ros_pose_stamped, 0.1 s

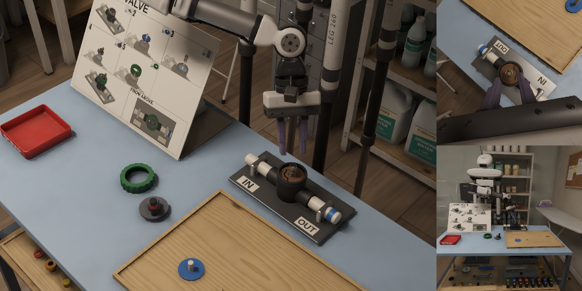R 503 339 133, 29 36 -89, 79 -61 1, 31. Base. Camera 1258 893 1018, -51 -52 -69, -71 70 -1
pose: {position: {x: 0.5029, y: 0.3395, z: 0.1326}, orientation: {x: -0.871, y: -0.430, z: -0.213, w: 0.100}}
gripper: {position: 0.0309}
base: {forward: 0.0000, left: 0.0000, turn_left: 0.000}

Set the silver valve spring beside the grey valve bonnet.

pose: {position: {x: 0.5102, y: 0.3473, z: 0.1100}, orientation: {x: -0.872, y: -0.430, z: -0.213, w: 0.100}}
